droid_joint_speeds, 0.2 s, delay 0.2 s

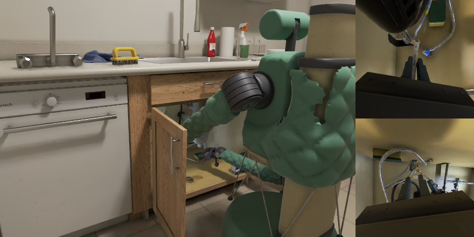R joints 1 1 -11 93 -5 -26 -11, 803 -124 93, 92 13 -38, -25 93 -27, 20. L joints 50 6 -40 43 63 -66 88, 997 6 125, 13 -54 -83, -95 17 -26, 12. Torso joints 282. Base. Camera -659 986 906, 82 -50 -28, -52 -85 1

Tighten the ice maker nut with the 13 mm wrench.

[0.00, 0.00, 0.00, 0.00, 0.00, 0.00, 0.00, 0.82, 0.08, 0.09, -0.35, 0.00, 0.31, 0.13, 0.06, 1.00, 0.002, 0.000, 0.000, 0.00]
